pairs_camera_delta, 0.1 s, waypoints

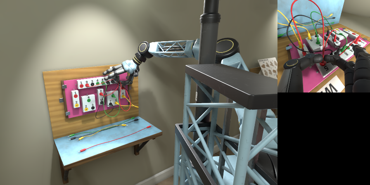R -134 -65 1217, -66 69 30, -70 -41 -58, 0, tips 0 -14 157, 30 99 175, 0 9 159, -30 100 175. Base. Camera 1342, -1 -96 -29

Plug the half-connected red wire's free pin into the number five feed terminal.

position x=-3 y=+6 z=+12 rotation rx=+0.0 ry=-0.2 rz=+0.0 grip=-1 thumb thumb_x=+0 thumb_y=+16 thumb_z=-9 index index_x=+0 index_y=-1 index_z=+1 middle middle_x=+0 middle_y=-24 middle_z=-15 ring ring_x=+0 ring_y=+0 ring_z=+0 | base forward=+0 left=+0 turn_left=+0.1
